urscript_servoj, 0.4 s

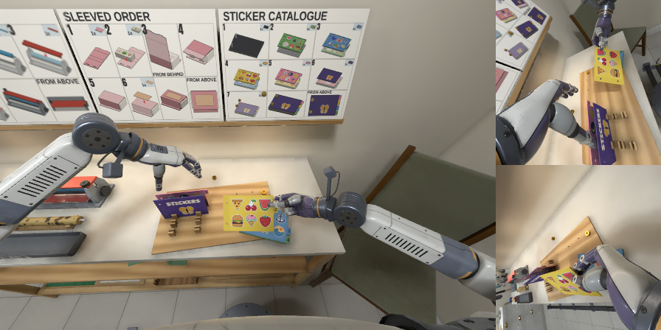R joints 15 63 -41 128 67 -34 107, 419 -96 139, -3 98 -18, 73 -11 -68, 0, tips 16 41 124, 23 54 125, 7 53 125, -10 42 56, -22 42 51. L joints 53 60 -42 120 90 -76 -13, 457 189 233, 0 0 -100, -41 91 0, 96, tips 15 12 123, 21 -106 124, 4 -106 125, -13 -107 122, -28 -104 102. Torso joints 729. Base. Head -3 45. Camera 131 -4 622, 70 -3 -71, -4 -100 0
servoj([0.2651, 1.0910, -0.7176, 2.2398, 1.1660, -0.5926, 1.8616]) # right
rq_move(255) # right
set_thumb([0.016, 0.041, 0.124]) # right
set_index([0.023, 0.054, 0.125]) # right
set_middle([0.007, 0.053, 0.125]) # right
set_ring([-0.010, 0.042, 0.056]) # right
set_little([-0.022, 0.042, 0.051]) # right
servoj([0.9268, 1.0397, -0.7263, 2.0985, 1.5782, -1.3238, -0.2356]) # left
rq_move(0) # left
set_thumb([0.015, 0.012, 0.123]) # left
set_index([0.021, -0.106, 0.124]) # left
set_middle([0.004, -0.106, 0.125]) # left
set_ring([-0.013, -0.107, 0.122]) # left
set_little([-0.028, -0.104, 0.102]) # left
set_torso([0.729])
set_base([0.000, 0.000, 0.0000])
set_head([-0.0443, 0.7940])

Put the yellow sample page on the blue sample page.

servoj([0.3383, 1.1232, -0.7122, 2.1480, 1.4782, -0.8014, 1.9661]) # right
set_thumb([0.017, 0.062, 0.115]) # right
set_index([0.021, 0.044, 0.121]) # right
set_middle([0.005, 0.043, 0.120]) # right
set_ring([-0.010, 0.044, 0.055]) # right
set_little([-0.021, 0.042, 0.051]) # right
